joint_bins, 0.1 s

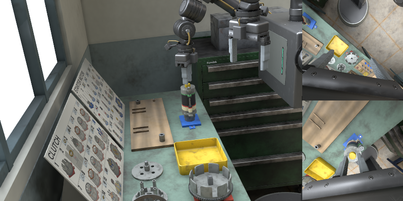R joints 130 13 -115 114 -60 29 40, 452 -100 991, 0 1 -100, -51 -86 -1, 28. L joints 162 41 -113 130 -78 58 -158, 319 271 1161, 0 0 -100, -47 88 0, 110. Torso joints 636. Base. Camera 638 1265 1490, -2 -92 -39, -99 6 -10

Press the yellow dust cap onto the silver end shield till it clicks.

128 128 128 128 128 128 128 65 128 128 128 128 128 128 128 255 128 128 128 128
